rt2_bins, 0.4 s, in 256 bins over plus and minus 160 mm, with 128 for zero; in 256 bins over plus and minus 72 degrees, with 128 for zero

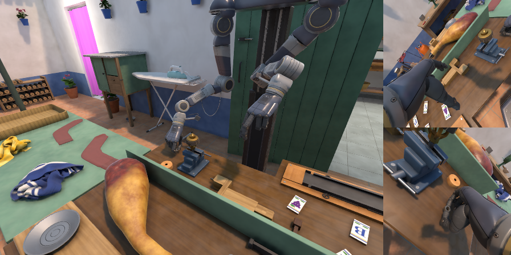R 434 -259 10, 0 0 -100, 98 22 0, 5, tips 18 33 106, 19 60 108, 6 45 62, -10 43 56, -22 42 51. L 411 118 234, 0 0 -100, -94 34 0, 96, tips 15 12 123, 24 -105 124, 6 -106 125, -10 -40 66, -21 -39 59. Base. Camera 996 284 555, -70 -55 -46, -60 80 -4

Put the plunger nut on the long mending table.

0 128 128 118 128 128 128 241 127 120 131 127 136 132 128 128 128 128 128 128 128 128 128 128 128 128 128 128 128 0 128 128 128 128 128 128 128 128 128 128 128 128 128 128 128 128 128 128
